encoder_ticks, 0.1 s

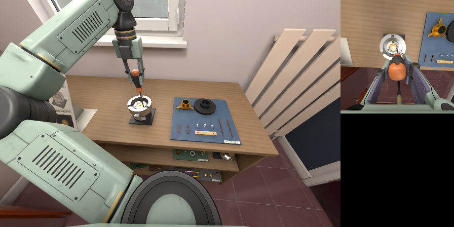R joints -70 112 65 93 65 112 -31, 662 149 263, 0 0 -100, -3 -100 0, 31. Torso joints 593. Base. Camera 234 1 521, 67 1 -74, 1 -100 0
1248,3326,2789,3104,2786,3318,1699,31,593,0,0,2048

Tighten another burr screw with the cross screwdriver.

1251,3322,2790,3103,2788,3323,2046,21,593,0,0,2048
